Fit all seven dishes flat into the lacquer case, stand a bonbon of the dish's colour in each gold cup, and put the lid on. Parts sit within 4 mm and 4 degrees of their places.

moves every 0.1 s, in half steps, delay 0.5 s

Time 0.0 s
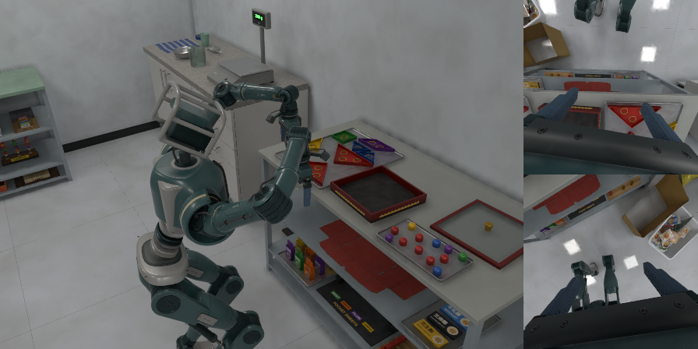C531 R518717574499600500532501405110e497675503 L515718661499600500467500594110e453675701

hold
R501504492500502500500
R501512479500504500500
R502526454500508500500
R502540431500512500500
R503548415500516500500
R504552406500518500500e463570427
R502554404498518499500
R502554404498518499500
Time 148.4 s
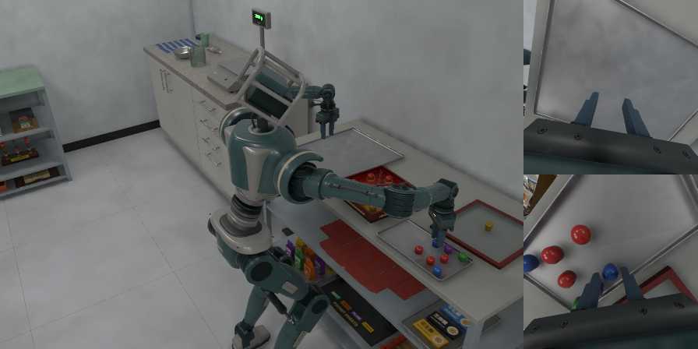C531 R640772577500600500495500600036e587694528 L562749741500600500575500566043e487694747

hold
R500500500500500500497
hold
R500500500500500500497
hold
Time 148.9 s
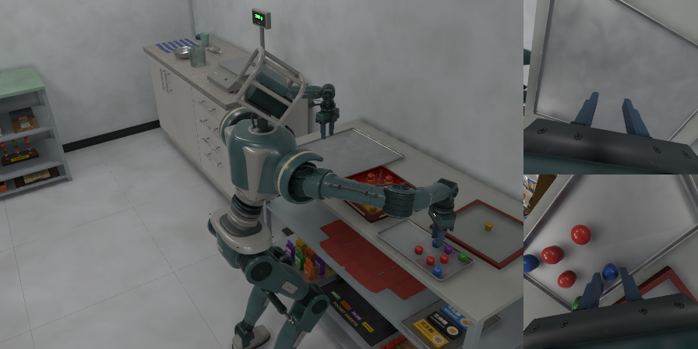C531 R640772577500600500495500600033e587694528 L562749741500600500575500566043e487694747

hold
hold
hold
R500500500500500500514
hold
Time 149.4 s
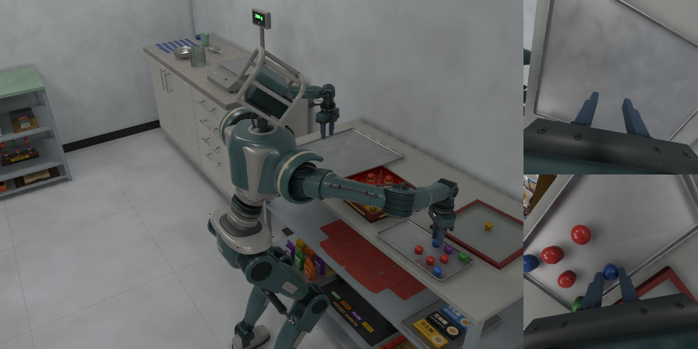C531 R640772577500600500495500600026e587694528 L562749741500600500575500566043e487694747

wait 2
R500492500
R500476500e498484500
R500466500e498486498
R500466502e496490496
R500480500500500500497
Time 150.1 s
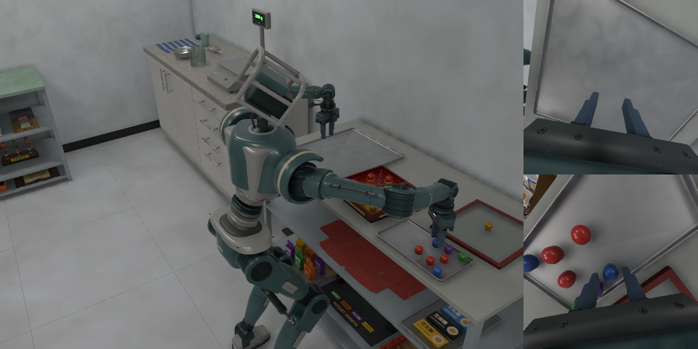C531 R640772577500600500495500600040e587694528 L562749741500600500575500566043e487694747

R500498500
R500508500
hold
R500502500
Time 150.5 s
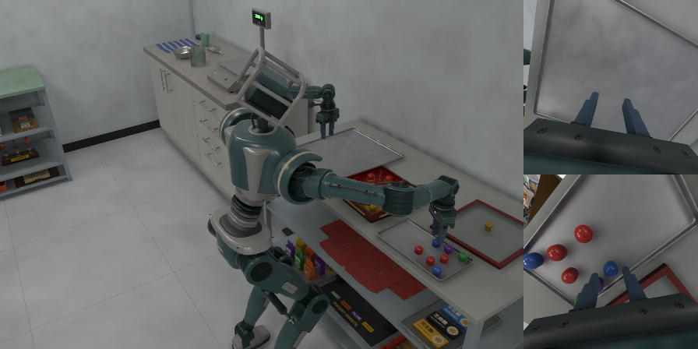C531 R640767577500600500495500600040e586692528 L562749741500600500575500566043e487694747

hold
hold
hold
hold
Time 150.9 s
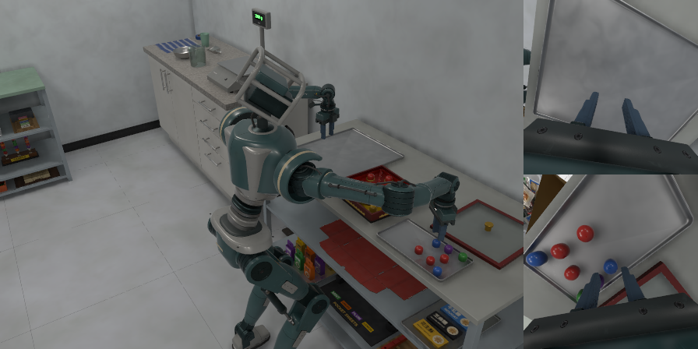C531 R640766577500600500495500600037e586692528 L562749741500600500575500566043e487694747

R500508500
R500516500
R500522500
R500522500
R500518500
R500514502
hold
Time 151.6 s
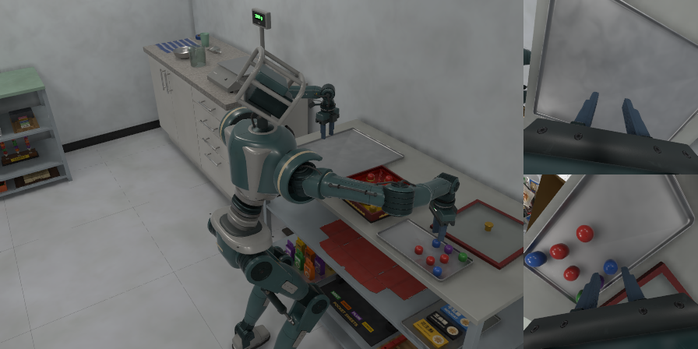C531 R640767577500600501495499600037e586693528 L562749741500600500575500566043e487694747

hold
hold
R500500500500500500497
hold
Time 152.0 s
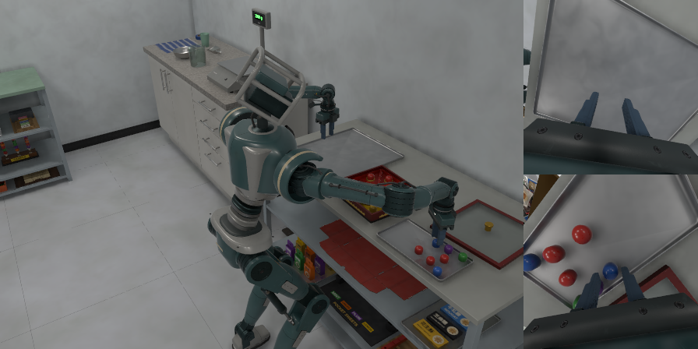C531 R640771577500600501495499600037e587693528 L562749741500600500575500566043e487694747

hold
R500500500500500500497
hold
R500500500500500500497
hold
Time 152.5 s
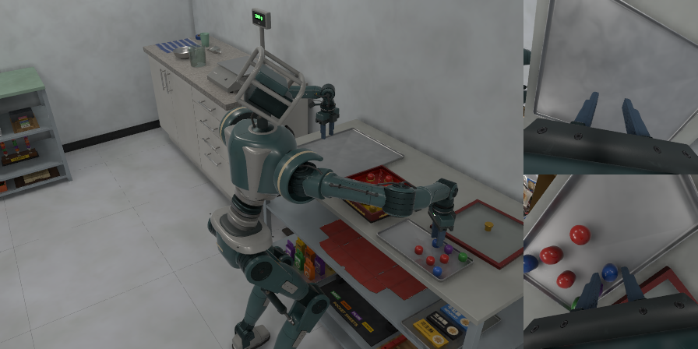C531 R640772577500600501495499600034e587694529 L562749741500600500575500566043e487694747

R500500500500500500497
hold
R500500500500500500497
hold
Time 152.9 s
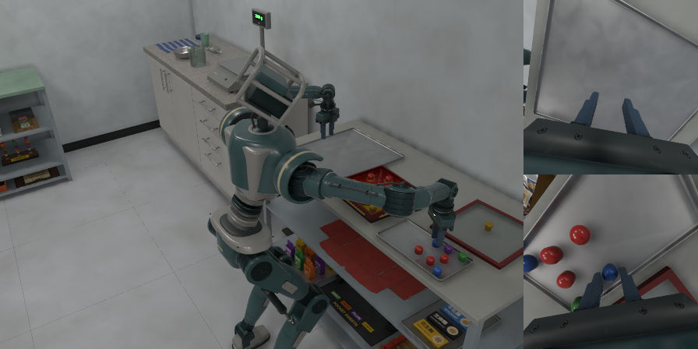C531 R640772577500600501495499600031e587694529 L562749741500600500575500566043e487694747

hold
R500500500500500500509
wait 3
R500502500
R500506498
R500506498
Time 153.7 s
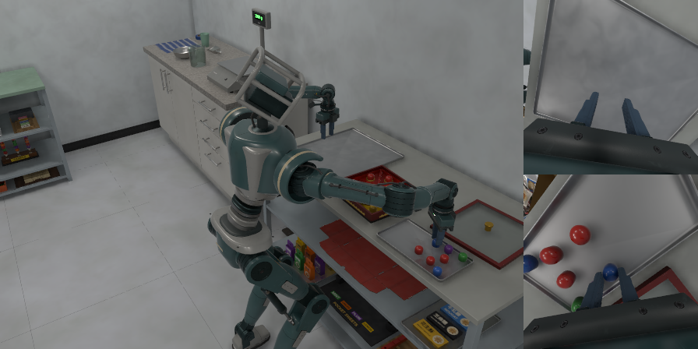C531 R640772577500600501495499600029e587694529 L562749741500600500575500566043e487694747

hold
hold
R500500500500500500497
hold
R500500500500500500497
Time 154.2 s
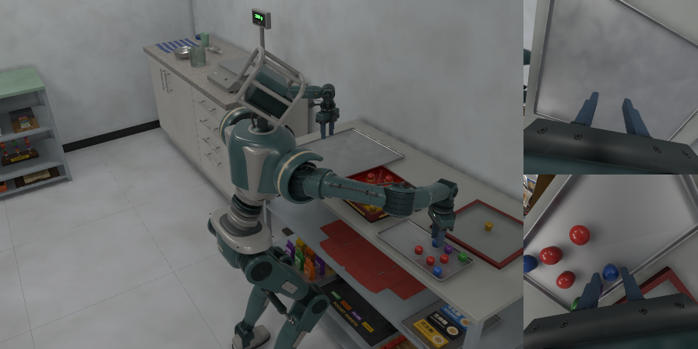C531 R640772577500600501495499600036e587694529 L562749741500600500575500566043e487694747

hold
R500500500500500500497
hold
hold
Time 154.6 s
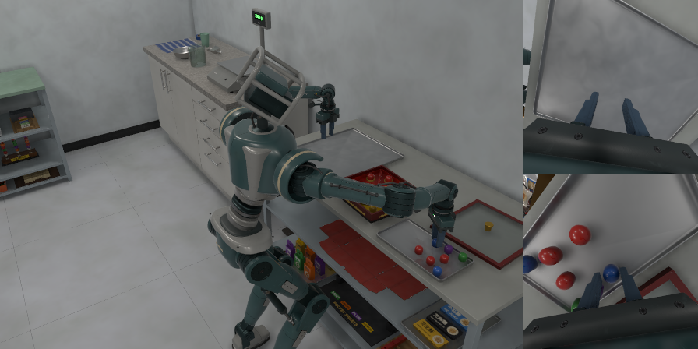C531 R640773577500600501495500600033e587694529 L562749741500600500575500566043e487694747

R500500502500500500497
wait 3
R500484500
R500466500
R498444502
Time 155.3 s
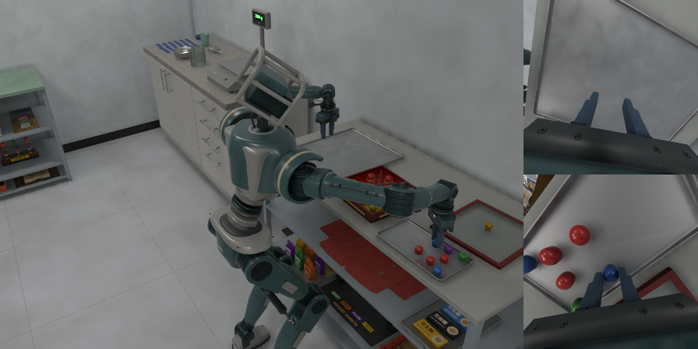C531 R640773577500600500495500600028e587694529 L562749741500600500575500566043e487694747

R494438510
R481450535
R466470563e509480518
R454486585e517480531
R447494597e523484541
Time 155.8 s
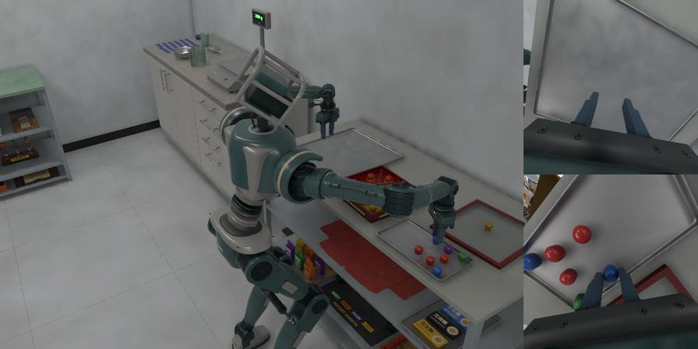C531 R640766577500600500495500600028e586693528 L562749741500600500575500566043e487694747

R443500600e527484551
R443500600
R445498600
R445498600
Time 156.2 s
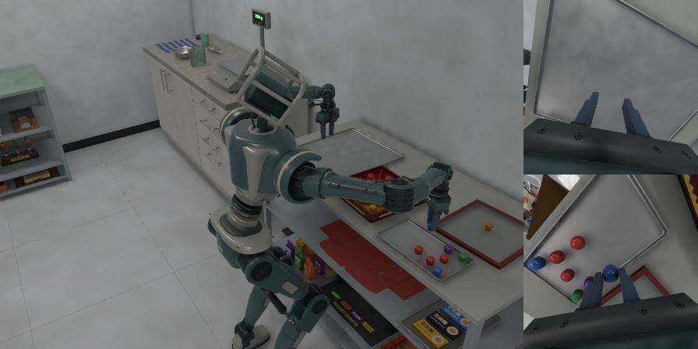C531 R635759586500600500495500600028e587690529 L562749741500600500575500566043e487694747

R443500600
R443500600502500500500e520484579
R443498600
R445498600
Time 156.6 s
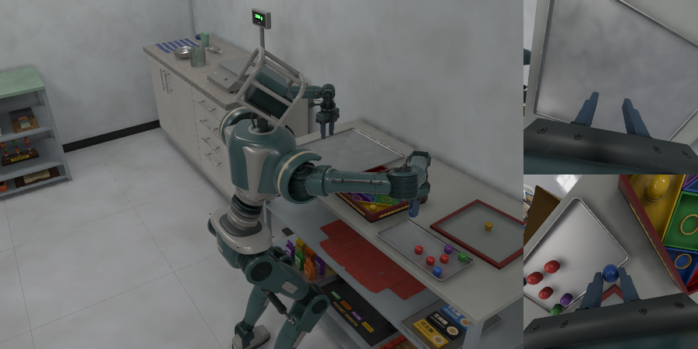C531 R622759609500600500495500600028e593686542 L562749741500600500575500566043e487694747

R445500598
R445506596
R454512583
R462518565
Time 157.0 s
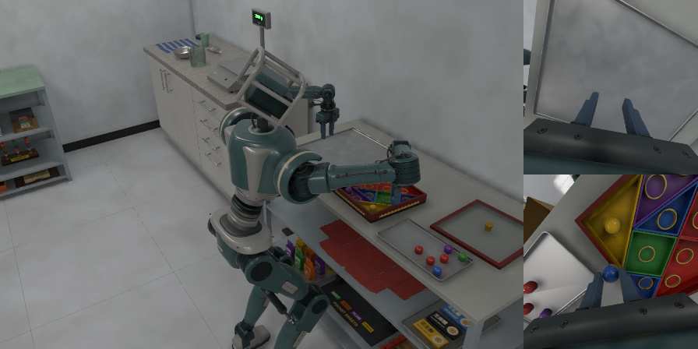C531 R611759627500600500495500600028e597684554 L562749741500600500575500566043e487694747

R475516545
R485512528
R494506512
hold
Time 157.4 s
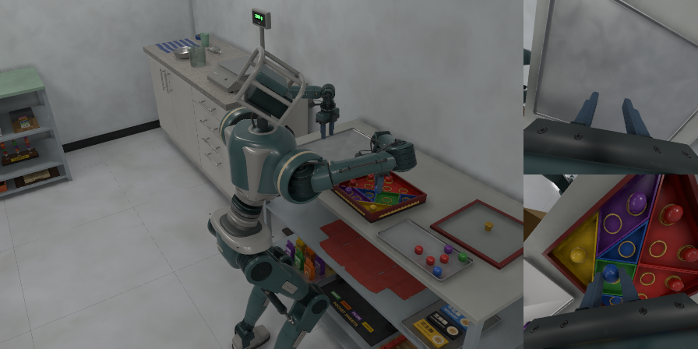C531 R599760649500600499495501600028e599683577 L562749741500600500575500566043e487694747

hold
R502508496
R502516492
R502526492e500502500
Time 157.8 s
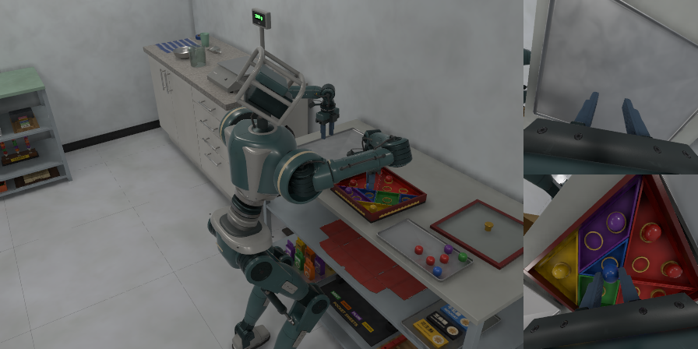C531 R595762655500600500495500600028e598685584 L562749741500600500575500566043e487694747

R500528496e500504506
R500524500e502512502
R500518502e502512502
R500514500
R500512500
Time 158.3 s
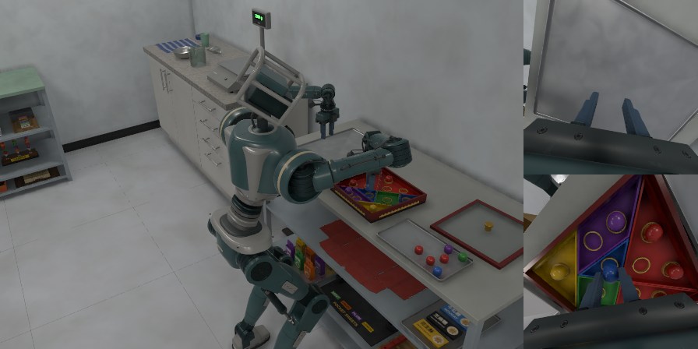C531 R595764655500600500495500600028e599686584 L562749741500600500575500566043e487694747

hold
hold
hold
R500500500500500500508
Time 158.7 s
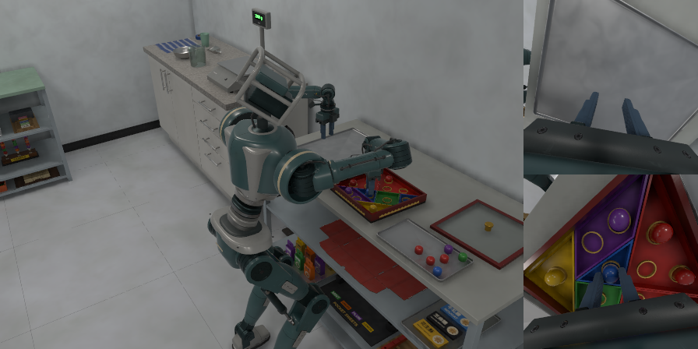C531 R595769654500600500495500600028e599688585 L562749741500600500575500566043e487694747

hold
hold
hold
R500490500
R500474500
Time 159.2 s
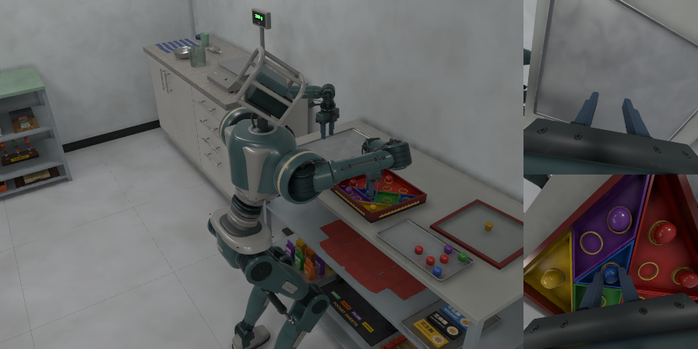C531 R595770654500600500495500600028e599688585 L562749741500600500575500566043e487694747

R504462488
R511460466
R520472435
R529486407
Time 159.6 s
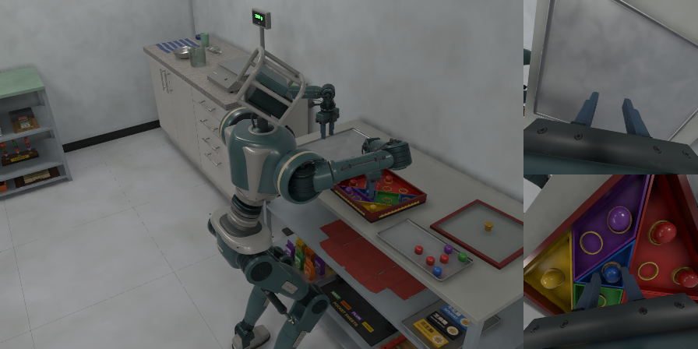C531 R595770654500600500495500600036e599688585 L562749741500600500575500566043e487694747

R533500391
R535502387
R535502387e481502393
R535502387e473504395
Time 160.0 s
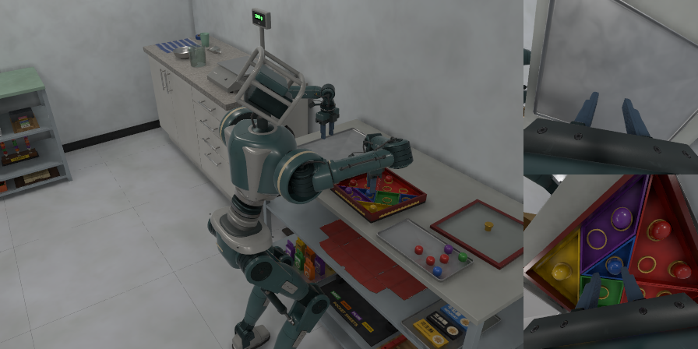C531 R596764651500600500495500600036e599685581 L562749741500600500575500566043e487694747

R535502387e467510399
R535502385
R533500387498500500500
R533502387
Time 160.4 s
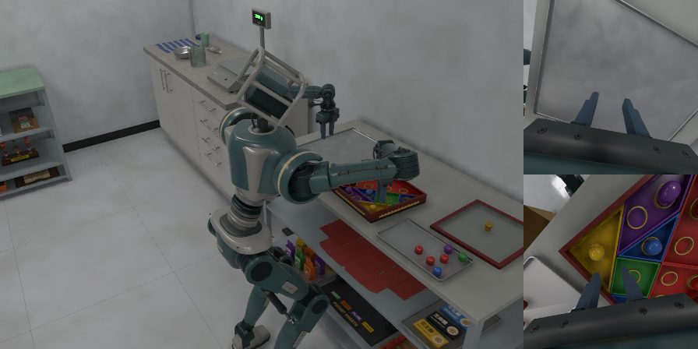C531 R604762628500600501495499600036e597684554 L562749741500600500575500566043e487694747

R533504387
R533506389
R531510399
R527516413
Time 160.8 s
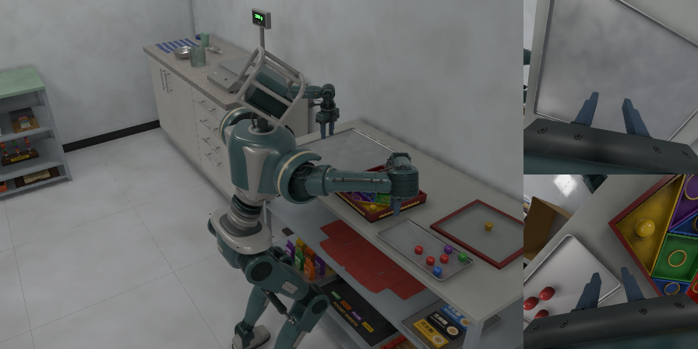C531 R611763604500600501495499600036e589688532 L562749741500600500575500566043e487694747

R520518435498500500500
R513514458
R507508478
R502504492
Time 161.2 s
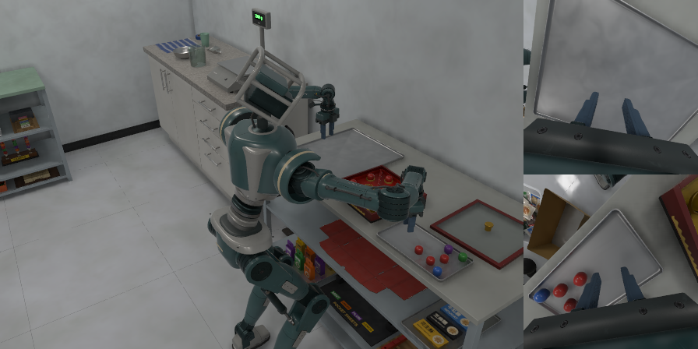C531 R618764581500600501495499600036e578694517 L562749741500600500575500566043e487694747

hold
hold
R502510500
R502518500
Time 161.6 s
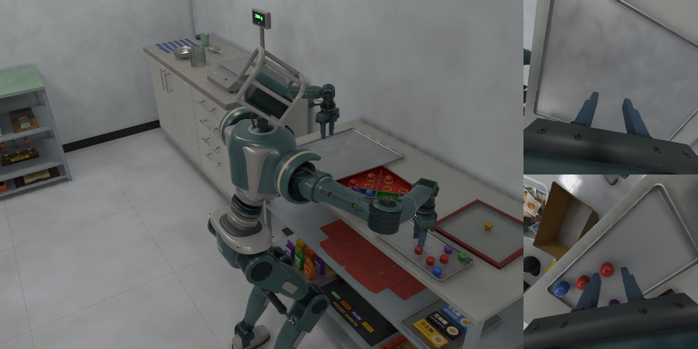C531 R622767569500600501495500600036e574697513 L562749741500600500575500566043e487694747

R502524500
R500524500
R500520500
R500516500
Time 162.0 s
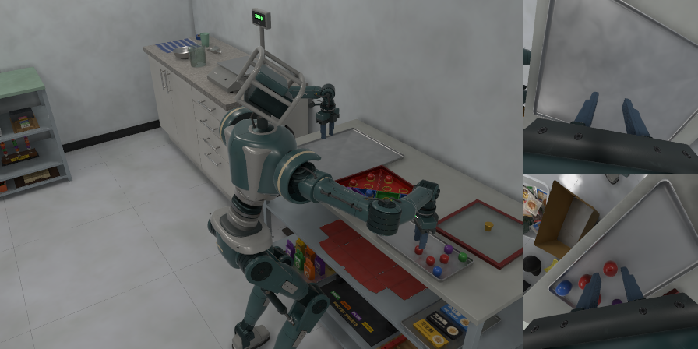C531 R622768569501600500495500600036e574697513 L562749741500600500575500566043e487694747

hold
hold
hold
R500500500500500500497
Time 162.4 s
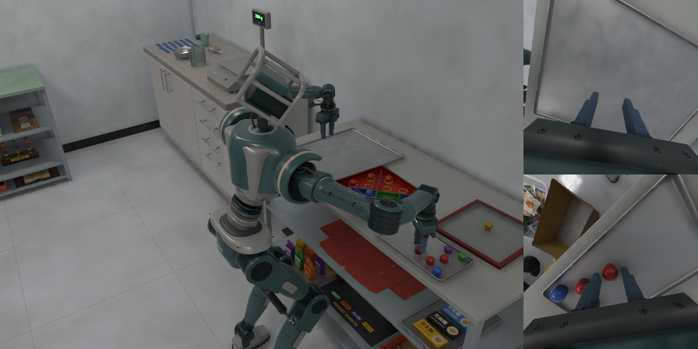C531 R622772569500600500495500600036e574697514 L562749741500600500575500566043e487694747

hold
R500500500500500502497
R500500500500500502497
R500500500500500500497
R500500500500500500497
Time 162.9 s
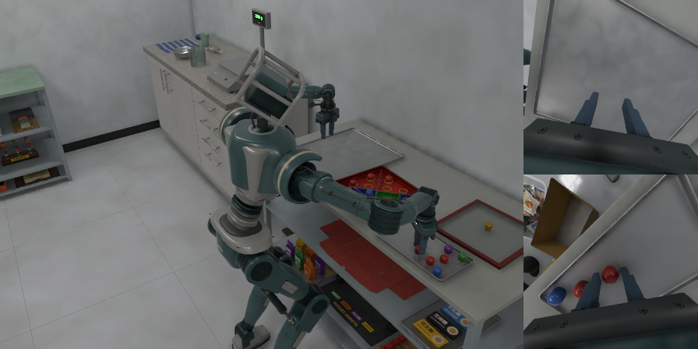C531 R622773569500600500495500600036e575697514 L562749741500600500575500566043e487694747

hold
R500500500500500500497
hold
hold
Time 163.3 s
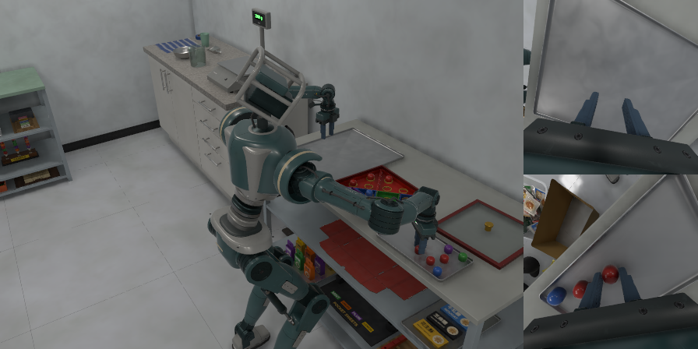C531 R622773569500600500495500600029e575697515 L562749741500600500575500566043e487694747

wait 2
R500484500
R500464500
R500444506
R498438516
R491452544
R484472576500498500500
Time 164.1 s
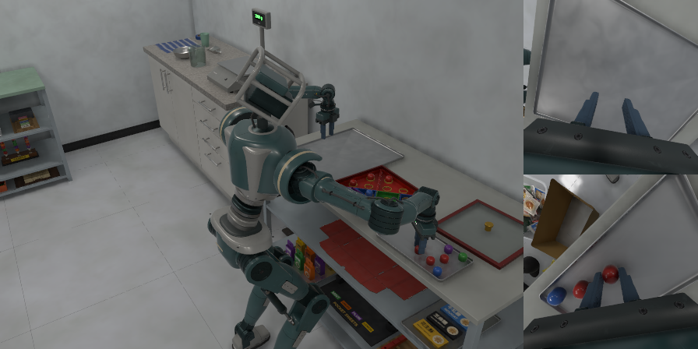C531 R622773569500600500495500600028e575697514 L562749741500600500575500566043e487694747

R477488599500496500500
R475498609500496500500e556470568
R475500613500494500500e556468576
R475498613e554474584
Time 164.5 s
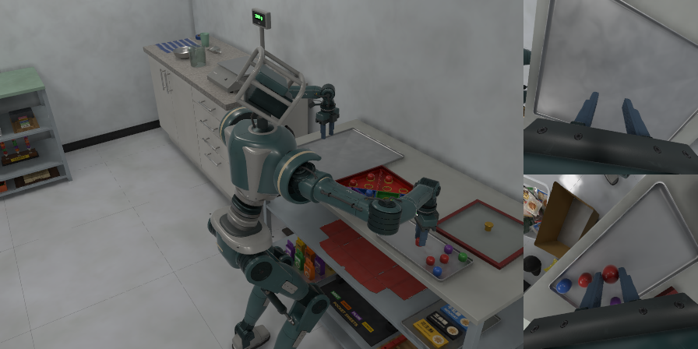C531 R622762571500600500495500600028e575696515 L562749741500600500575500566043e487694747

R475498615502496500500e548478585
R475498615502496500500
R475500613502494500500
R473500613
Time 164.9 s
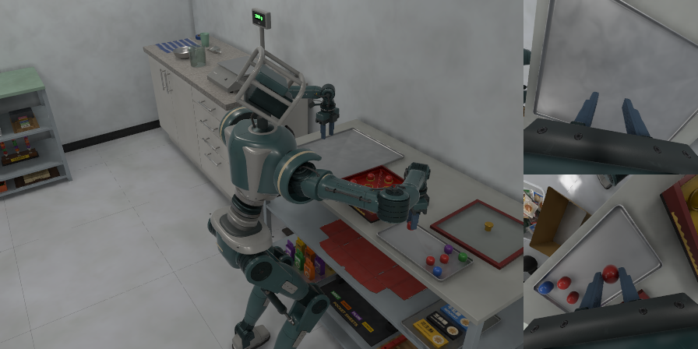C531 R617760588500600500493500600028e583692523 L562749741500600500575500566043e487694747

R473500613500496500500
R473498615500496500500e517490609
R475498613502494498500
R475498613
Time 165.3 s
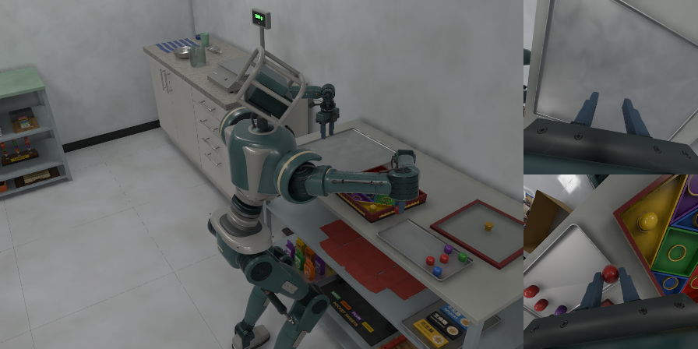C531 R611760615500600500489500599028e595686547 L562749741500600500575500566043e487694747

R475502611502496500500
R473506607500496500500
R477512593500496500500
R482516578502496500500
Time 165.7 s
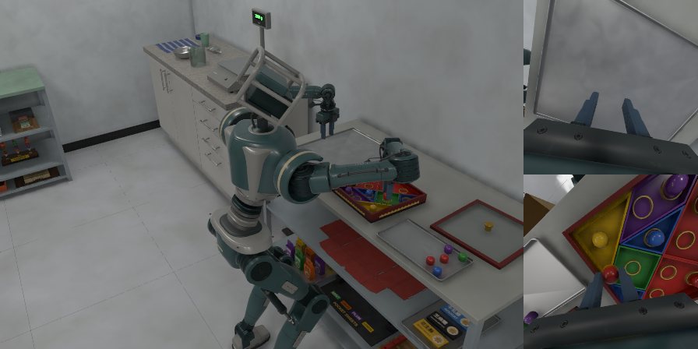C531 R606760638500600499486501599028e599685569 L562749741500600500575500566043e487694747

R489516550
R493512530
R498506514
hold
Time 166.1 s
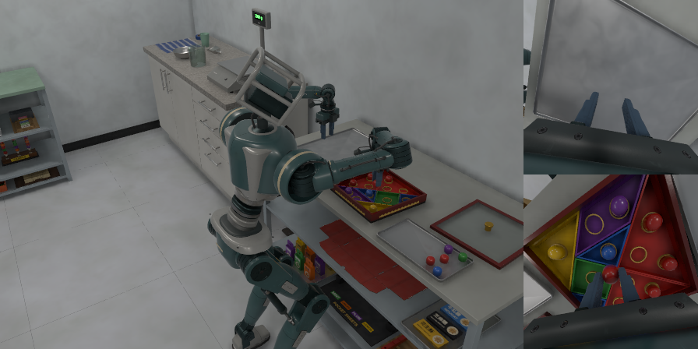C531 R600760661500600499483501599028e597688591 L562749741500600500575500566043e487694747

hold
hold
R500510500
R500520500
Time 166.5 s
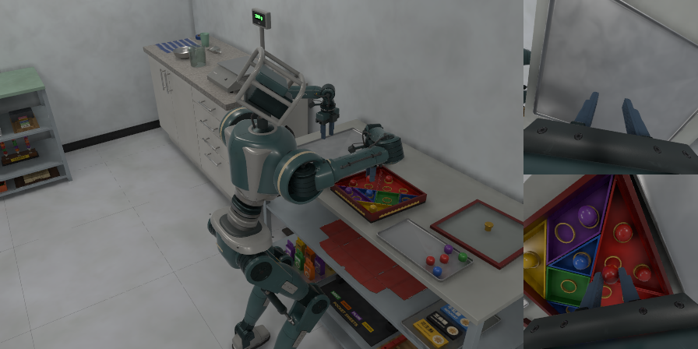C531 R598763670500600500481500598028e596690598 L562749741500600500575500566043e487694747

R500528500
R500528500
R500522500
R500516500
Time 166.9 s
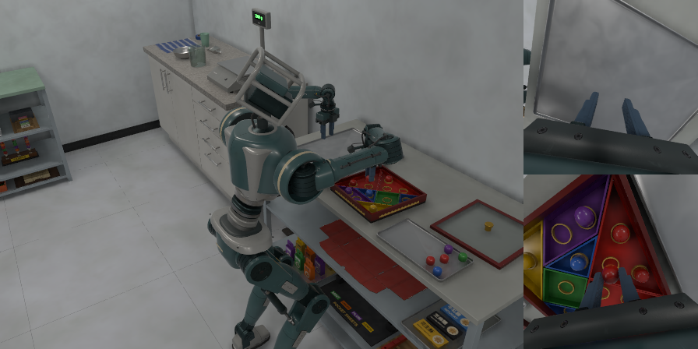C531 R598764671500600500482500598028e596690598 L562749741500600500575500566043e487694747

R500512500
R500510500
R500506500
hold
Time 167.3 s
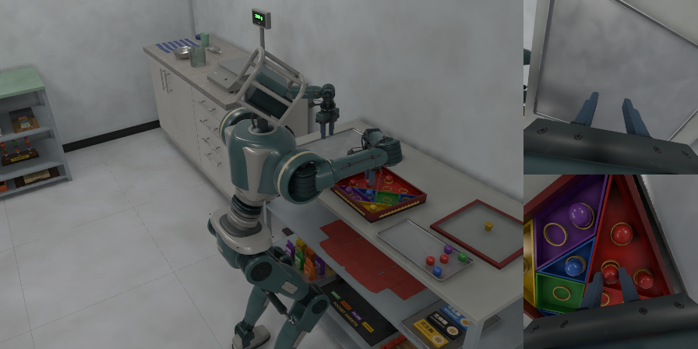C531 R598769671500600500482500598028e596693599 L562749741500600500575500566043e487694747

hold
R500502500498498500508
hold
R500500500500500500500
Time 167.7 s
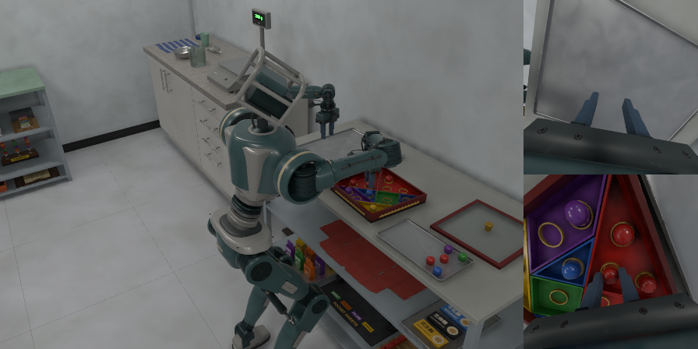C531 R598771671500600500482500598028e596694599 L562749741500600500575500566043e487694747

hold
R500492500
R500478500
R504462492
R511454480
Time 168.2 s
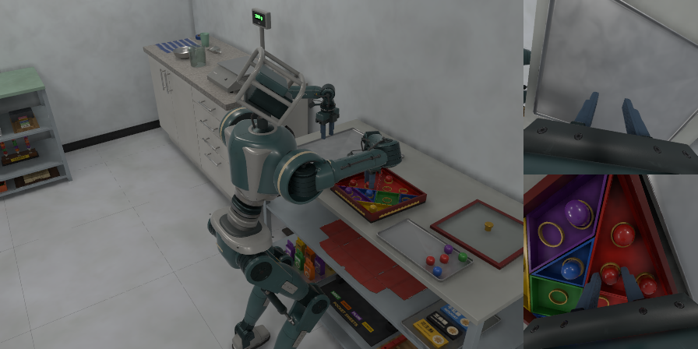C531 R598771671500600500481500598036e596695600 L562749741500600500575500566043e487694747

R521462457e509466458
R534480429e516478432
R543496411e518492414
R547502401e515496408
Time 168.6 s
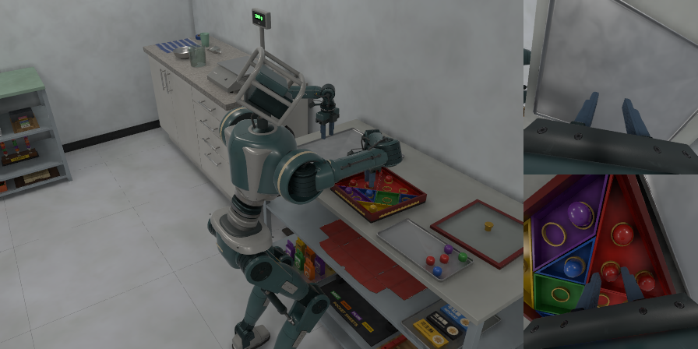C531 R598767670500600500481500598036e596692598 L562749741500600500575500566043e487694747

R549502399
R547500399
R547500401
R549502401498500500500
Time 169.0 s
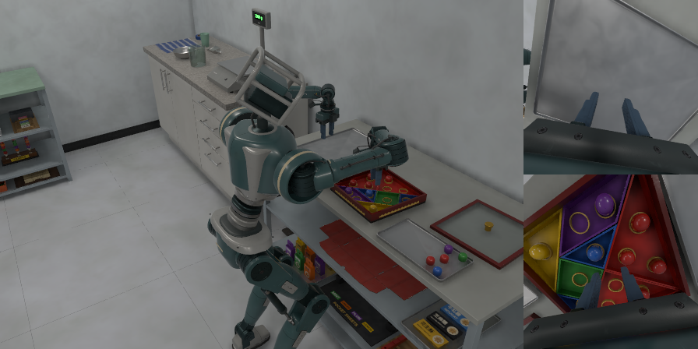C531 R604762658500600500481500598036e599688585 L562749741500600500575500566043e487694747

R547502401
R547500399
R547500401
R549500401e480500435
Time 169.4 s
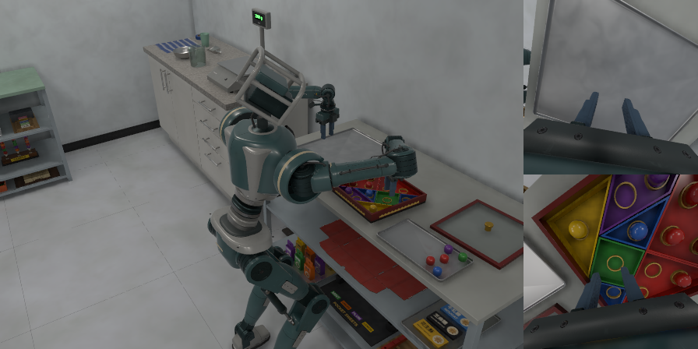C531 R613762640500600501481499598036e600687571 L562749741500600500575500566043e487694747

R547500399e478502439
R547500401
R547502401498500500500
R547500401
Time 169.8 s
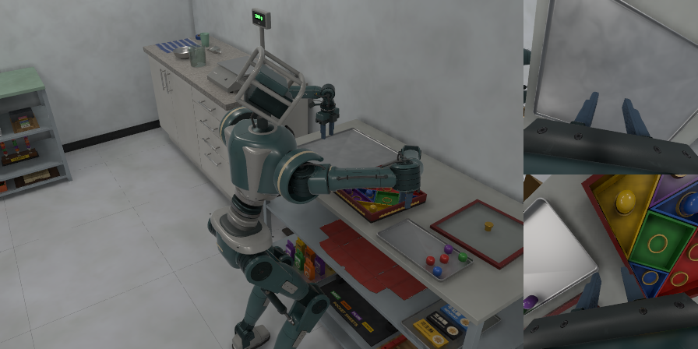C531 R624763617500600500481500598036e597689549 L562749741500600500575500566043e487694747

R545502401
R545506403
R541512413
R534518427
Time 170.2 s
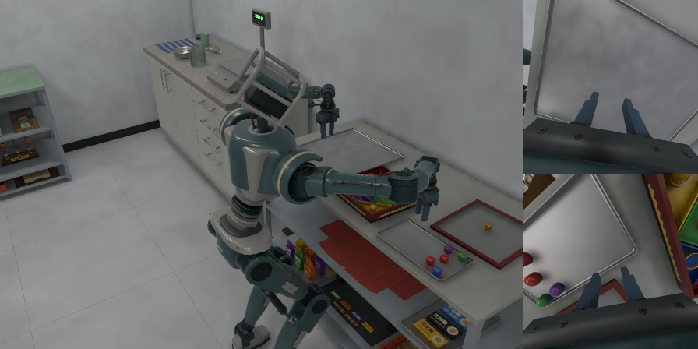C531 R634763596500600500481500598036e592691537 L562749741500600500575500566043e487694747

R526518447
R517512466
R509506482
hold
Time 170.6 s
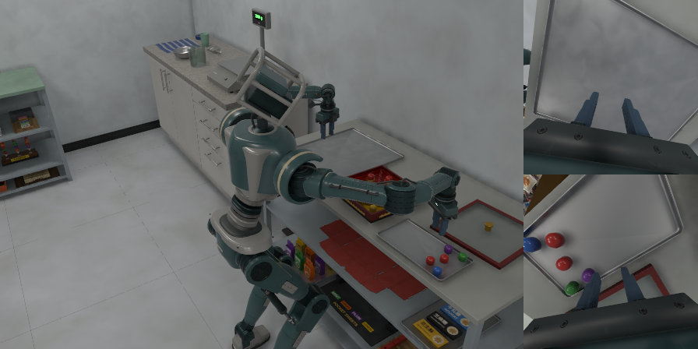C531 R644764577500600500481500598036e587694529 L562749741500600500575500566043e487694747

hold
hold
R502510502
R502520502e508496510
